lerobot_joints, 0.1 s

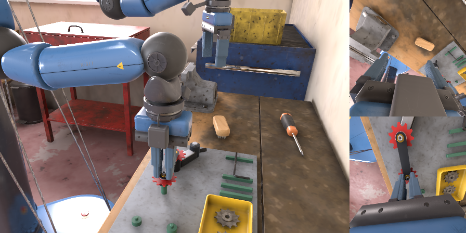R joints 12 5 95 0 -100 88, 459 -299 866, 0 0 -100, 98 -18 0, 13. L joints -19 31 83 0 -113 35, 575 47 1002, 0 0 -100, 29 -96 0, 94. Torso joints 764. Base. Camera 491 -740 1202, -3 90 -45, 100 4 2
{"right_j1.pos": 12.4, "right_j2.pos": 5.1, "right_j3.pos": 95.1, "right_j4.pos": -0.1, "right_j5.pos": -100.1, "right_j6.pos": 88.2, "right_grip.pos": 14, "left_j1.pos": -18.9, "left_j2.pos": 30.6, "left_j3.pos": 82.7, "left_j4.pos": 0.0, "left_j5.pos": -113.3, "left_j6.pos": 35.4, "left_grip.pos": 100, "t1.pos": 763.7, "forward.pos": 0.0, "left.pos": 0.0, "turn_left.pos": 0.0}

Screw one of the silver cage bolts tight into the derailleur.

{"right_j1.pos": 12.4, "right_j2.pos": 5.2, "right_j3.pos": 95.1, "right_j4.pos": 0.0, "right_j5.pos": -100.4, "right_j6.pos": 58.8, "right_grip.pos": 14, "left_j1.pos": -18.9, "left_j2.pos": 30.6, "left_j3.pos": 82.7, "left_j4.pos": 0.0, "left_j5.pos": -113.3, "left_j6.pos": 35.4, "left_grip.pos": 100, "t1.pos": 763.7, "forward.pos": 0.0, "left.pos": 0.0, "turn_left.pos": 0.0}
